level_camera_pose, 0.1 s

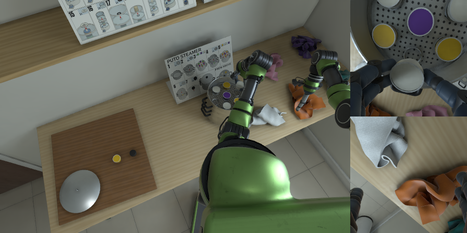R 614 951 564, 1 100 7, 21 -7 97, 126, tips 0 -75 146, 12 74 147, -12 74 147. L 304 906 613, 5 99 -10, -49 12 86, 33, tips 0 25 145, 12 -25 146, -12 -24 146. Base. Camera 1131, -4 90 43, 100 5 0
R654738391501600507521493597126t500500500i500500500m500500500 L576727403505599490451512586033t500500500i500500500m500500500 B500500500

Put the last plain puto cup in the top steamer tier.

R653738391501600507521493597126 L576737403506599490451511586018t500492498i500507498m500507498
